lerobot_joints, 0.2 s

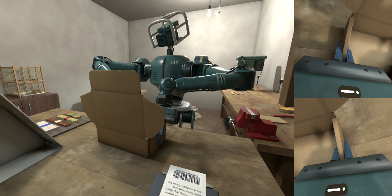R joints 100 25 -115 94 -108 61 -104, 559 -97 23, 44 0 -90, 1 -100 1, 10. L joints 84 36 -92 100 -122 74 -111, 550 129 38, 47 -1 -88, -1 -100 0, 8. Torso joints 327. Base. Camera 970 302 298, -87 -44 -23, -45 89 -1
{"right_j1.pos": 99.9, "right_j2.pos": 24.8, "right_j3.pos": -115.0, "right_j4.pos": 93.5, "right_j5.pos": -108.5, "right_j6.pos": 60.6, "right_j7.pos": -103.8, "right_grip.pos": 9, "left_j1.pos": 84.0, "left_j2.pos": 35.6, "left_j3.pos": -91.9, "left_j4.pos": 100.3, "left_j5.pos": -121.5, "left_j6.pos": 74.4, "left_j7.pos": -111.1, "left_grip.pos": 8, "t1.pos": 327.0, "forward.pos": 0.0, "left.pos": 0.0, "turn_left.pos": 0.0}

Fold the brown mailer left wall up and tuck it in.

{"right_j1.pos": 99.9, "right_j2.pos": 24.4, "right_j3.pos": -114.9, "right_j4.pos": 93.2, "right_j5.pos": -108.4, "right_j6.pos": 60.3, "right_j7.pos": -104.4, "right_grip.pos": 8, "left_j1.pos": 80.7, "left_j2.pos": 35.1, "left_j3.pos": -93.9, "left_j4.pos": 98.9, "left_j5.pos": -123.5, "left_j6.pos": 72.0, "left_j7.pos": -109.6, "left_grip.pos": 0, "t1.pos": 325.1, "forward.pos": -0.1, "left.pos": 0.0, "turn_left.pos": 0.0}
